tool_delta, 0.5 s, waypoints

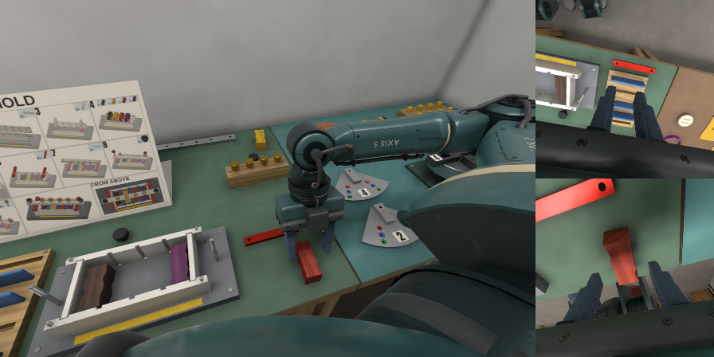R 79 407 228, 8 95 -30, 97 -1 23, 60. L -420 223 4, 0 100 1, -96 0 -29, 24. Base. Camera 466, 0 69 72, 100 0 0

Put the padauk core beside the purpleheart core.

R509499528500500500500 B500500500
